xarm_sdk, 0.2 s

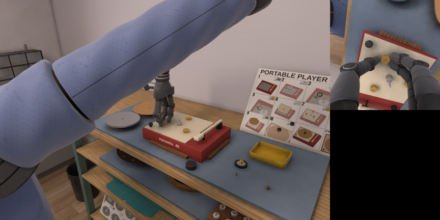R 698 -63 87, -1 0 -100, 96 27 -1, 26, tips 0 -25 177, 15 23 178, -15 23 178. Base. Camera 29 -657 506, 69 61 -39, 65 -76 -3
arm.set_servo_cartesian([697.9, -63.0, 87.3, -179.6, -0.2, 105.9])
arm.set_gripper_position(144)
arm.move_thumb(0.0, -24.9, 176.7)
arm.move_index(15.2, 23.4, 177.8)
arm.move_middle(-15.2, 23.4, 177.8)
base.move(0.0, 0.0, 0.0)

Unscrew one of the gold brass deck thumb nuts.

arm.set_servo_cartesian([697.6, -63.2, 86.9, -179.9, -0.1, 106.2])
arm.set_gripper_position(125)
arm.move_thumb(0.0, -21.4, 176.7)
arm.move_index(15.2, 20.9, 177.8)
arm.move_middle(-15.2, 20.9, 177.8)
